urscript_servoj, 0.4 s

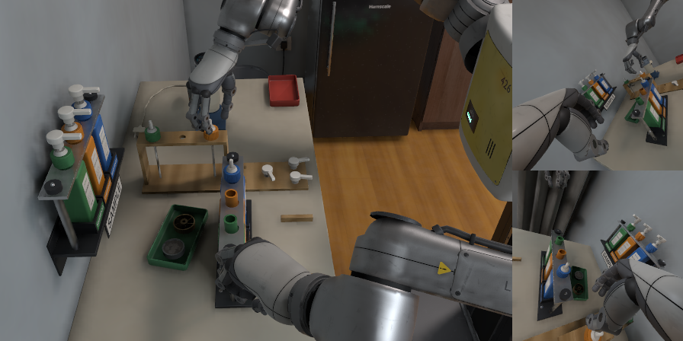R joints 103 59 -96 114 83 -39 35, 653 -68 1012, 2 1 -100, 67 74 2, 42, tips 14 22 134, 26 79 136, 7 80 136, -11 43 72. L joints 82 106 -79 114 143 -30 -42, 587 393 1064, 30 -30 -91, -64 64 -42, 30, tips 15 -28 134, 26 -73 135, 7 -74 135, -11 -43 71. Torso joints 638. Base. Camera 575 807 1638, 0 -75 -66, -100 2 -2
servoj([1.7940, 1.0384, -1.6691, 1.9857, 1.4556, -0.6798, 0.6146]) # right
rq_move(153) # right
set_thumb([0.014, 0.022, 0.134]) # right
set_index([0.026, 0.079, 0.136]) # right
set_middle([0.007, 0.080, 0.136]) # right
set_ring([-0.011, 0.043, 0.072]) # right
servoj([1.4350, 1.8443, -1.3733, 1.9860, 2.4984, -0.5291, -0.7362]) # left
rq_move(182) # left
set_thumb([0.015, -0.028, 0.134]) # left
set_index([0.026, -0.073, 0.135]) # left
set_middle([0.007, -0.074, 0.135]) # left
set_ring([-0.011, -0.043, 0.071]) # left
set_torso([0.638])
set_base([0.000, 0.000, 0.0000])

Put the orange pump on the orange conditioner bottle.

servoj([1.6511, 1.0242, -1.4318, 1.7277, 2.0614, -0.8671, -0.3974]) # right
rq_move(152) # right
rq_move(181) # left
set_thumb([0.014, -0.027, 0.134]) # left
set_base([0.000, 0.000, -0.0004])
